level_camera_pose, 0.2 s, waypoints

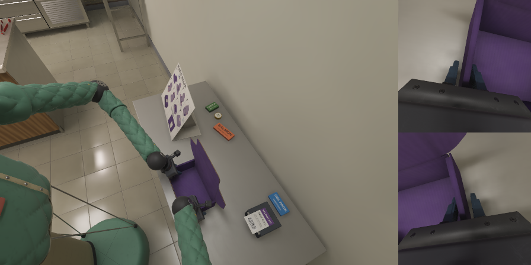R 36 989 243, 41 90 17, 38 0 -92, 28. L -94 989 453, 41 89 18, 39 0 -92, 28. Base. Camera 1814, 2 81 59, 100 -2 0
R509747311541590517538500408028 L476747363541589518539500408028 B500500500

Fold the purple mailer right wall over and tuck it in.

R506740309542589517538500407028 L473741362542589518539500408028
